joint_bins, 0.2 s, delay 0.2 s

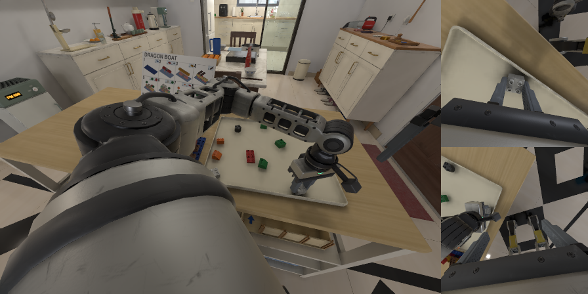R joints 112 9 -88 86 -69 97 -102, 402 27 263, 0 0 -100, 0 -100 0, 110. L joints 73 44 -86 107 77 -86 -44, 418 168 24, 0 -1 -100, -96 29 0, 31. Torso joints 367. Base. Head 62 44. Camera 79 72 443, 34 63 -70, 88 -47 0

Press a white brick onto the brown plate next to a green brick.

128 128 128 128 128 128 128 255 134 129 130 131 134 123 132 0 129 128 128 128 128 128
